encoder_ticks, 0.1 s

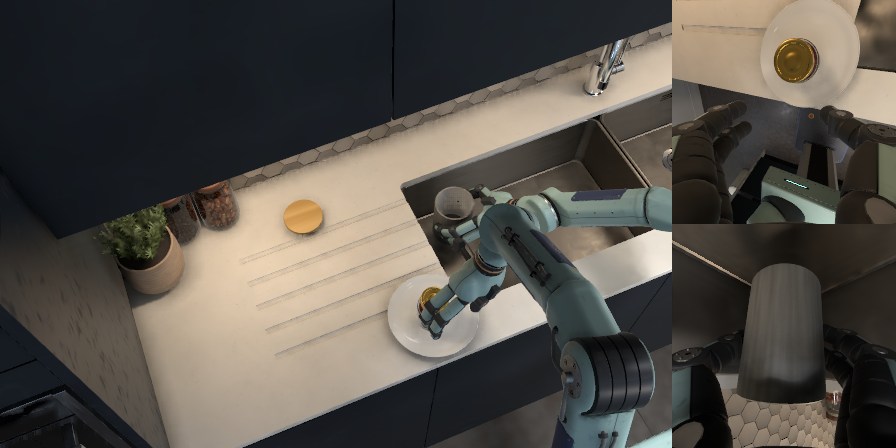R joints 9 68 21 77 -35 1 -110, 853 -7 844, 59 50 -63, -65 76 0, 85, tips 0 -55 176, 15 54 178, -15 51 178. L joints -59 37 -51 102 -31 75 96, 527 167 1063, -4 31 -95, 17 -94 -31, 94, tips 0 59 176, 15 -58 178, -15 -57 178. Torso joints 518. Camera 20 539 2460, 49 -14 -86, -37 -93 -6
2148,2818,2286,2922,1648,2058,801,85,0,-55,176,15,54,178,-15,51,178,1376,2471,1472,3208,1699,2905,3144,94,0,59,176,15,-58,178,-15,-57,178,518

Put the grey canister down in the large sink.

2158,2850,2291,2901,1636,2057,796,70,0,-23,171,15,26,174,-15,25,174,1298,2402,1435,3283,1658,2925,3173,95,0,59,176,15,-58,178,-15,-58,178,518
